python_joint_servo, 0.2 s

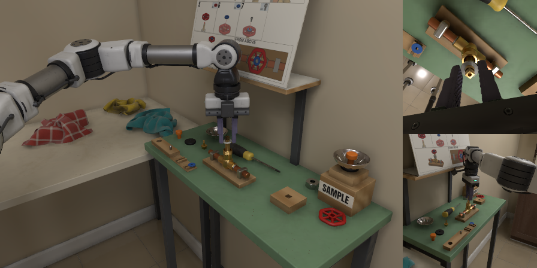R joints -27 100 90 88 79 90 79, 774 -172 108, 0 -1 -100, 63 -77 0, 23. Torso joints 630. Camera 161 -648 485, 66 62 -42, 67 -74 -4
arm.servo_j([-0.471, 1.749, 1.573, 1.541, 1.385, 1.567, 1.386])
arm.gripper.move(0.023)
torso.move(0.630)

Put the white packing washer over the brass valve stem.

arm.servo_j([-0.471, 1.741, 1.581, 1.545, 1.393, 1.560, 1.384])
arm.gripper.move(0.000)
